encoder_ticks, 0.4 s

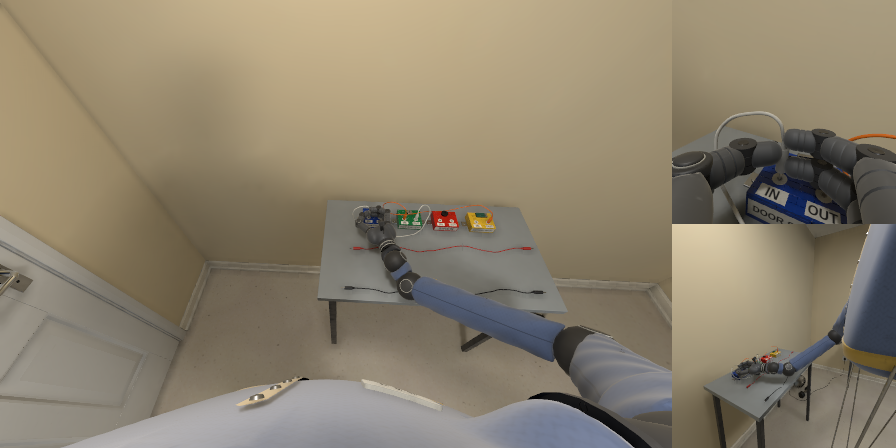R joints 25 36 -73 93 39 -16 128, 834 -93 69, 94 31 -13, 32 -95 6, 1, tips 0 -14 160, 15 9 160, -15 11 162. Torso joints 876. Base. Camera 129 -2 904, 60 4 -80, 6 -100 0
2332,2457,1220,3103,2490,1870,3500,1,0,-14,160,15,9,160,-15,11,162,876,0,0,2048

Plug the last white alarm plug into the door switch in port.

2331,2454,1219,3099,2490,1872,3500,0,0,12,140,15,-11,146,-15,-14,146,876,0,0,2048
